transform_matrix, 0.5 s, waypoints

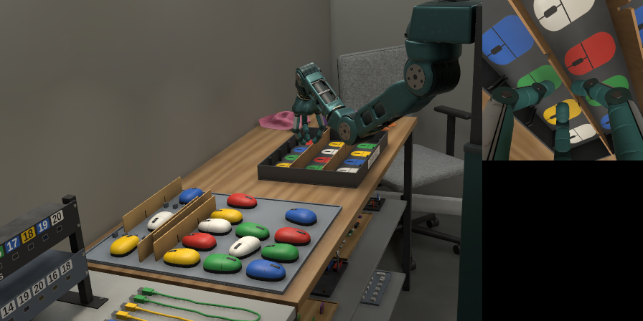R 622 -173 76, -4 0 -100, -77 64 3, 26, tips 0 -21 153, 18 11 152, -18 11 152. Base. Camera -669 1366 701, 69 -65 -32, -70 -71 -7
matrix: -0.636 -0.771 -0.037 0.622 -0.771 0.637 -0.002 -0.173 0.025 0.027 -0.999 0.076; gripper: 0.026; thumb: 0.000 -0.021 0.153; index: 0.018 0.011 0.152; middle: -0.018 0.011 0.152
base: 0.000 0.000 0.000

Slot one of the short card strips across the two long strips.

matrix: -0.249 -0.961 0.122 0.642 -0.965 0.257 0.050 -0.004 -0.080 -0.105 -0.991 0.117; gripper: 0.025; index: 0.018 0.010 0.152; middle: -0.019 0.011 0.153
